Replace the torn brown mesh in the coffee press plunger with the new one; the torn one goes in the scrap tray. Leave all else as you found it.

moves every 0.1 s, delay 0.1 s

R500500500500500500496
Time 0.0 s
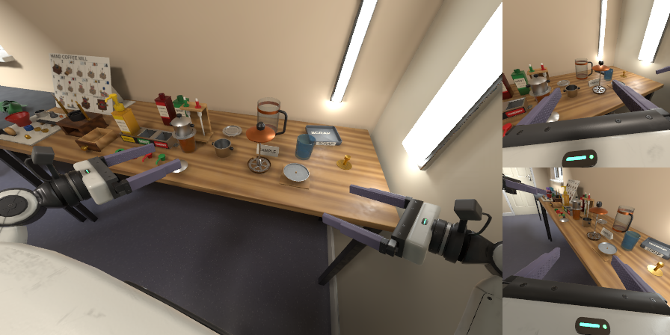C544 R562597319437537568574505567128e567611221 L448580346566518573575486436128e403596227

R494503497499502499500
R485508491498504497489
R475514486497507494500
R468518482495509493486e476506461
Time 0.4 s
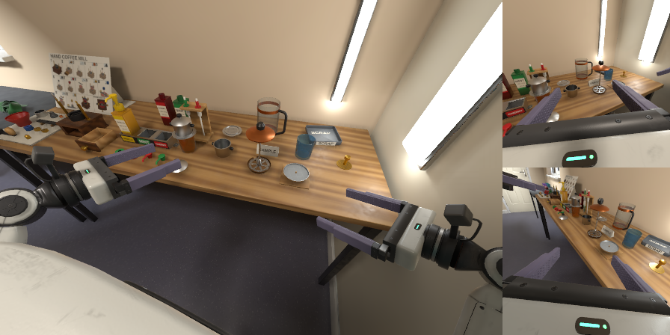C544 R557600316441541570577504563128e564612218 L448580346566518573575486436128e402596227

R470516482495508493500e482504461
R477512486497506495500e490501470
R487507492498503498500e496500482
R495503497499501499500e500500493
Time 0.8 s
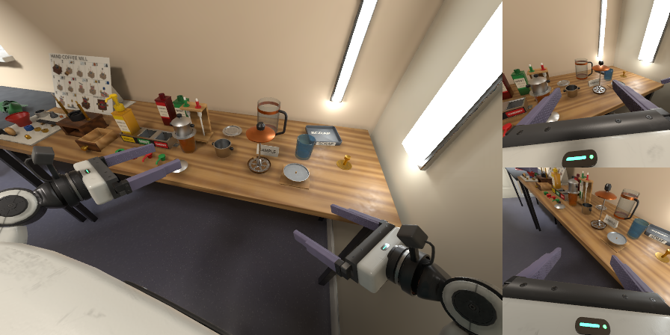C544 R546606310453550573584500554114e555614203 L448580346566518573575486436128e403596227

hold
hold
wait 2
B501500501
B507500510
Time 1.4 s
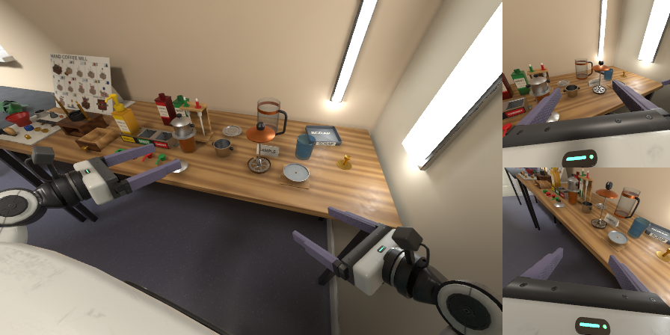C544 R545606309454550573584500554114e555614201 L448580346566518573575486436128e403596227

B518500526
L500501501 B530501542
R499501502 B539502555
L499501501 B545503563
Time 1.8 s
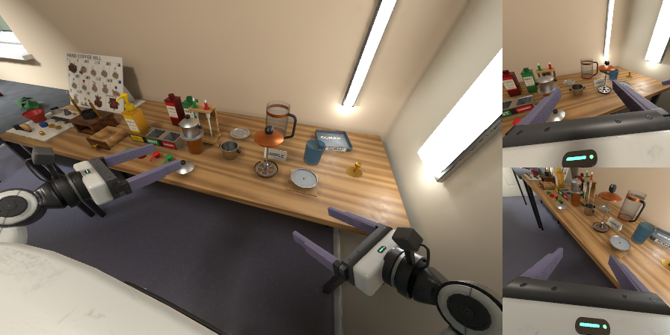C544 R545606309454550573584500554114e555614201 L448580346566518573575487436128e403596227

B548503567
L499500500 B546503565
B541502559
B533502548
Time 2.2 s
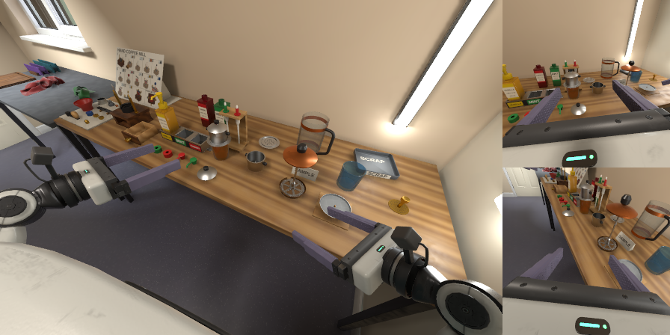C544 R545606309454550573584500554114e555614201 L448580345566518573575486436128e402596226

R500500499 B523501533
L501500500 B511500516
R501499498 L502499500
hold
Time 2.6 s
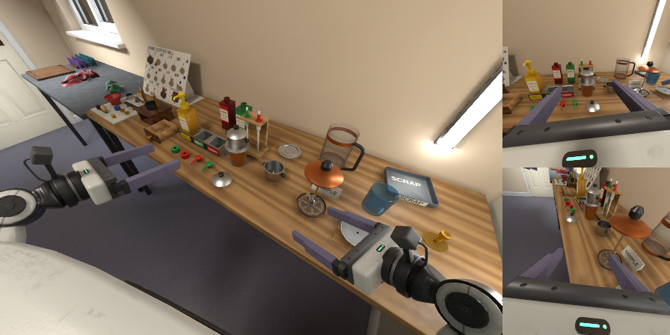C544 R545606309454550573584500554114e555614201 L448580345566518573575486436128e403596226

hold
hold
hold
hold
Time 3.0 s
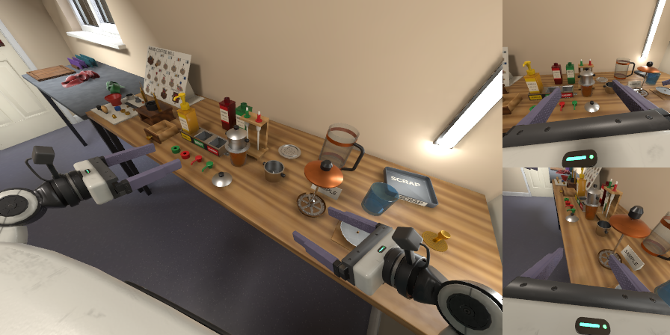C544 R545606309454550573584500554114e555614201 L448580346566518573575486436128e402596227

R499500500501499497500 L502500502503500504500
R498501501503497494500 L505501505507501510495
R497501502507493487500 L510502508514503518500
R495501503511489479500 L515503511520504525489
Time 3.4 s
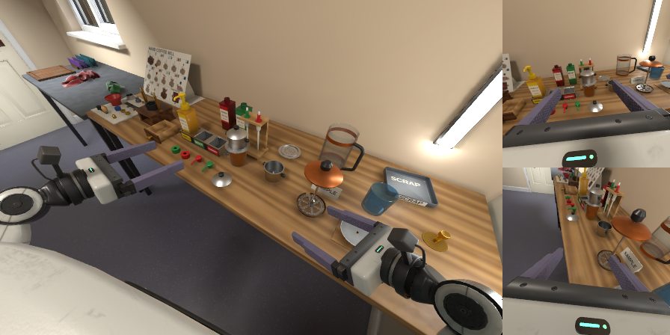C544 R545606310455551573582492556114e556614201 L450580347565519574575499434128e402596228

R492502504514486471500 L519503514525504532500
R490503505516483465500 L522503515529505537493
R488503505516481462500 L525503514532507540500
R487503506515479461500 L526503512534507541494
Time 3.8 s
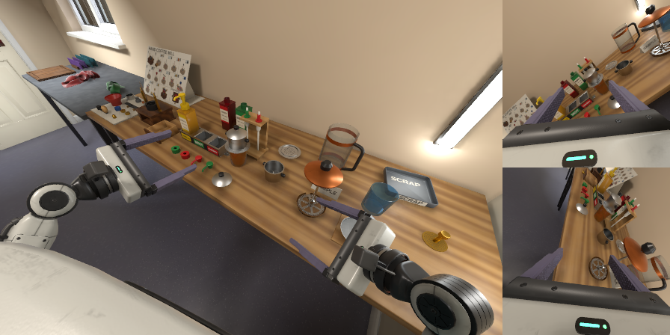C544 R541608311463555575553447566114e564614199 L459581353561520577555559441111e402597233

R486503506514478460500 L527503509536507541500
R487503505513478460500 L528502506536508541493e489494511
R487502505512477461500 L527501502536508540500e485490512
R488501505511476462500 L527500499537508539493e486490512
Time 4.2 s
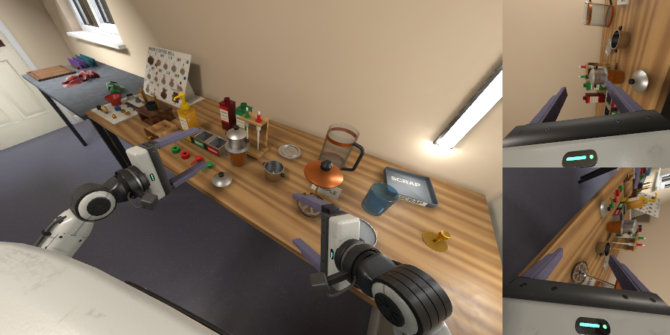C544 R535609314473559576489420559114e576612205 L471582357559513580499599484098e399596238

R490501504510475462500 L527500497538508539500e486489513
R491501504509474463500 L527498495539508538494
R492501504508473463500 L526498493539509537500
R493500504508472464500 L526498492540510536493
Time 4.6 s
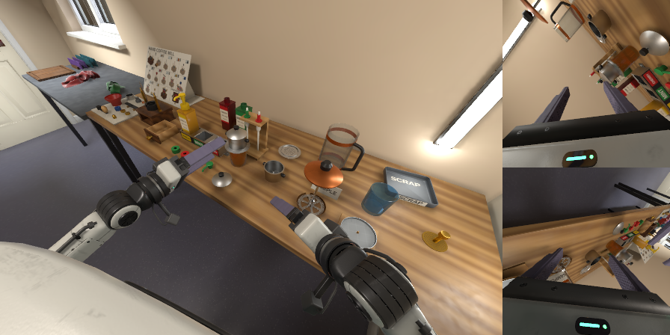C544 R531609316479562576428438531114e588607216 L483582355564502577448575542085e394592244

R495499503508472464500 L526497491541510535500
R496500503508473465500 L526497491542510533494
R496500503507473466500e520476527 L525497491543510532500
R498500503507473467500e519474525 L524498491542511530496
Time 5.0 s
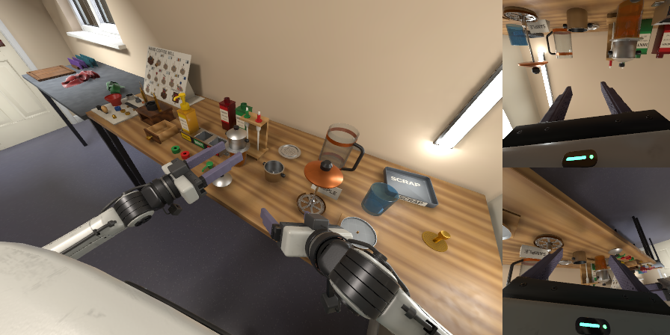C544 R528609317482564575402485490114e597598229 L494580351576492564436503577072e388586254

R499500502505478473500 L519498493534509523500
R500500501503485482500 L514499495525507516500
R500500501502492491500 L507500497513504508500
L502499499504501502500
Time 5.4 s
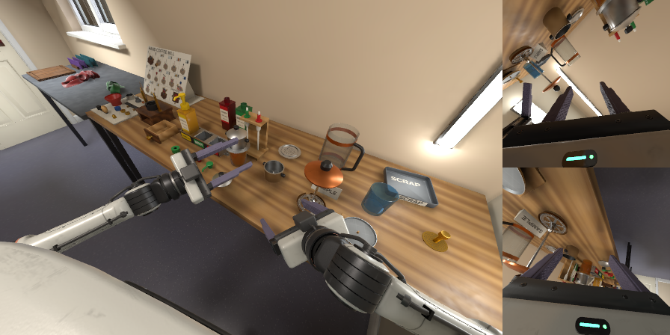C544 R528609318484565575410521462114e603590237 L502580348586490550453449572068e387582265

hold
R499500500500500500500
R499500500500499499500 L501500500501501501497
R500500501501494493500 L506500499510503506500
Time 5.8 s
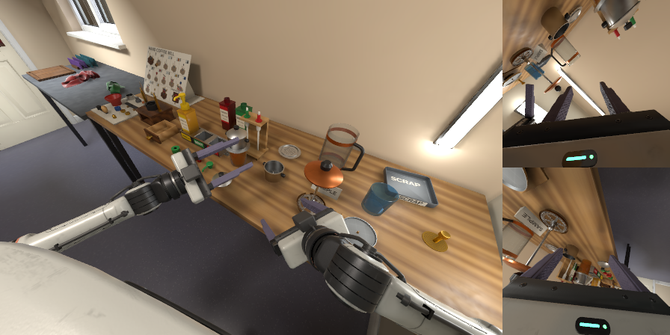C544 R528609318484564575411522461114e604589237 L502580348586490550453448571068e387581265

R501500501503488485500 L512499497521506512500
R502500503505481476500 L519498495535510518500
R503501503506476470500 L524497493545514522487
R505501504506475467500 L527497493550516523500
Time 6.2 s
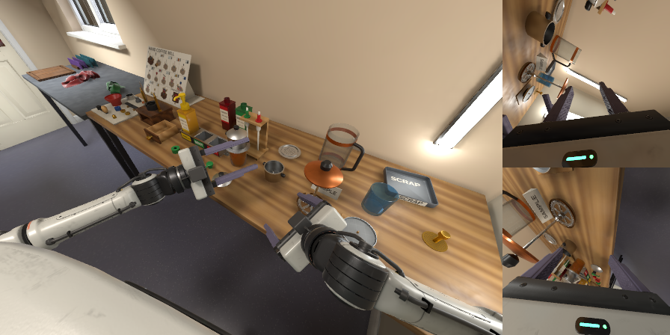C544 R529609319485565575431547446114e606584241 L508579346593491536474416547055e387579273

R507501504506476467500e509471518 L528497494551518522500
R508502505505477468500e508471516 L528497495550520521500
R510503505505478468500e506473514 L528498496549521521500
R511504506504479469500 L529497496548523521500
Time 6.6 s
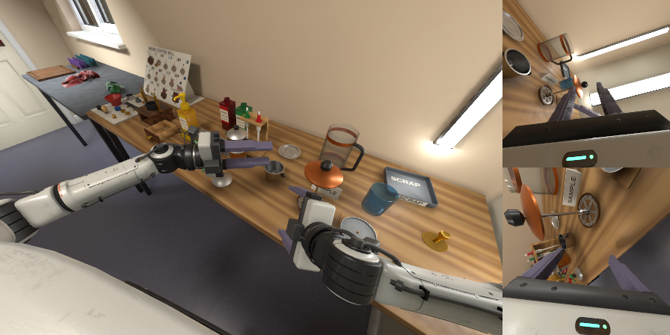C544 R532610321490565576484574435114e610572248 L521578344600507506508403475052e394574290

R512504506503481469500 L530497497547526522500
R513505506502483469500 L531497498546528523500
R515506507500484470500 L531497499544530524500
R517507508499486471500 L530496499540531526500
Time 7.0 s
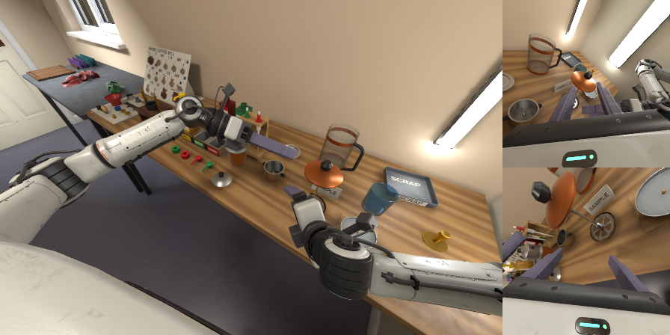C544 R537612324499564577537571441114e611562254 L534577342589542484509448415052e410567309

R518507508498488471500 L529495499536531527500
R518508508497490471500 L527495498531529529500
R519509508496491471500e486482517 L525496497525525531500
R518509508494491473500e485482516 L522496496520520531500
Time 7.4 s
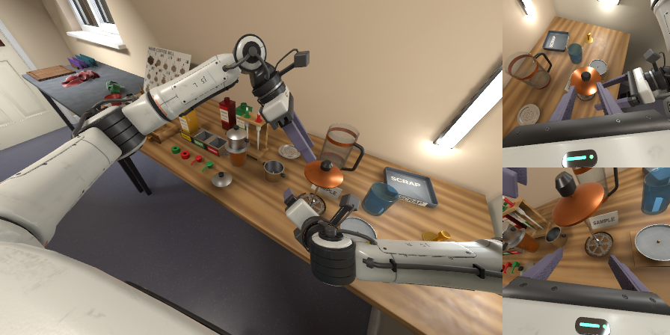C544 R545615327514564575573544448114e607554260 L546576341554582482477494403052e441549325

R516508507493491474500e485482515 L520497496516514530500
R513506505493492478500e487485512 L517498496512508527500
R509505504493493483500e490491508 L514499495509504522500
R505503502495495489500e494493505 L509500496506501515500
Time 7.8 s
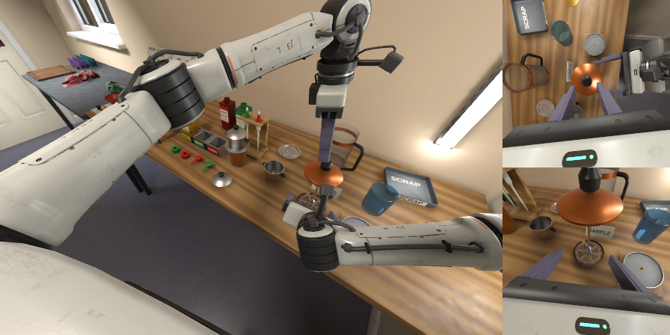C544 R552619330528564572590509457114e601547267 L554574340512599495459500409052e475529321

R503502501497497494500e496495503 L505500498504499508500
L502500499502499503500
hold
R500500500500500500500 L501501500500500500500
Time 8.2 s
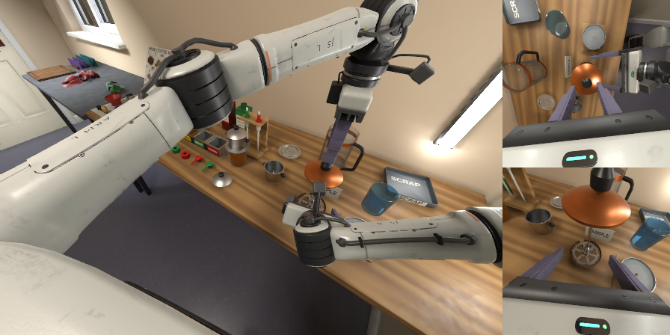C544 R553619331531564570592500460114e599545268 L556574339500600500460500409052e487524314

hold
hold
hold
R502505506 L500508499500506500497
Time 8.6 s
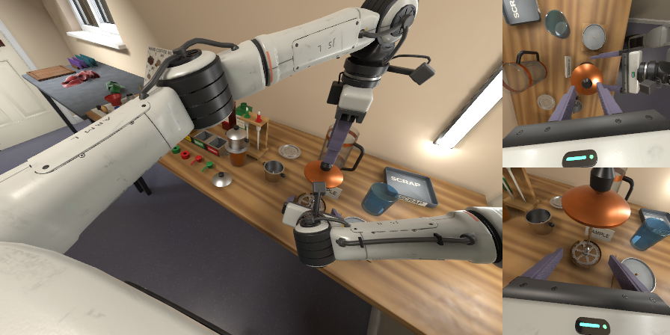C544 R553619331531564570592500460114e599545268 L556575339500600500460500409052e487524314

R505511512500500500496 L500516498500512500494
R507516517 L500522499500514500500
R507517518500500500492 L500523500500514500491
R506514515 L500520500500514500500
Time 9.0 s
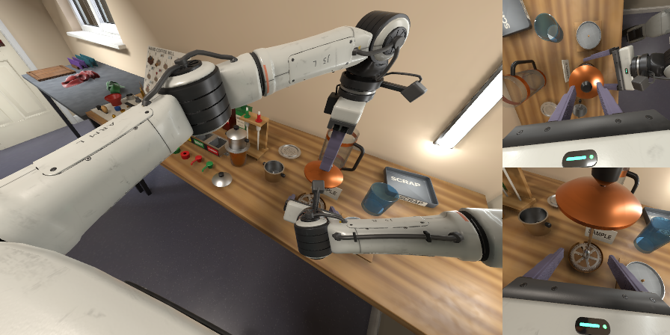C544 R555625336531564570592500460106e598547268 L556582338500600500445500417047e486528315

R504510510 L500514500500513500500
R502505505 L500507500500508500500
L500502500500503500500
hold
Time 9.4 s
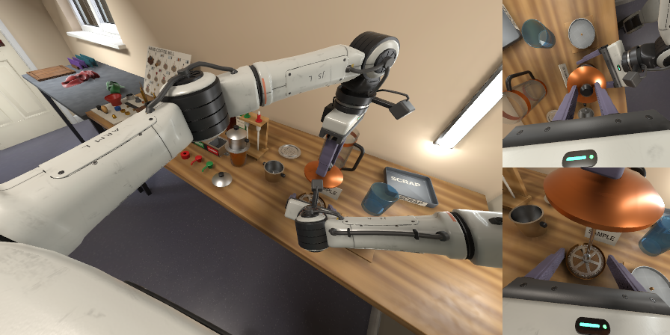C544 R557628340531564570592500460106e597549268 L556587338500600500433500426043e485531316

R500499500500500500478 L500500499500500500473
hold
L500500500
hold
hold
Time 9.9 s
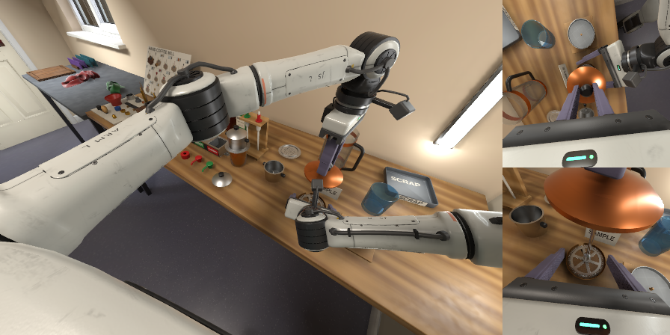C544 R557628340531564570592500460096e598549268 L556587338500600500433500426029e485531316

hold
R500500500
R500501500
R500503500
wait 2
L501500500499477500500
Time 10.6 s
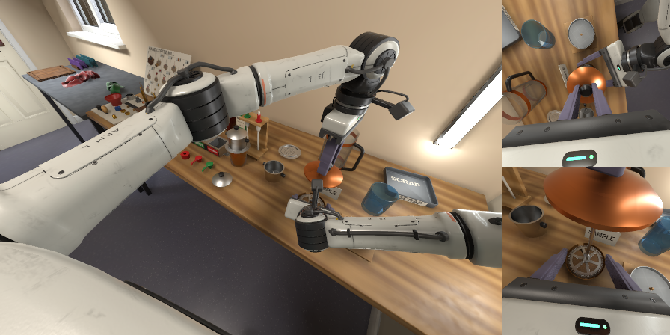C544 R557628340531564570592500460094e597549269 L556587338500600500433500426029e485531316

L501500500500454500500
L500500500500445500500
R500503500 L500500500500445500500
L500500500500445500500
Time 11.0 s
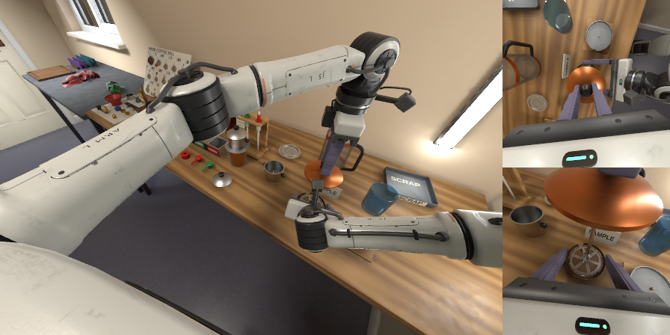C544 R557628340531564570592500460094e597549269 L556587338500600500480500402029e486531316

L501499500500445500500
L501499500500445500500
L501499500500445500500
L500500500500444499500
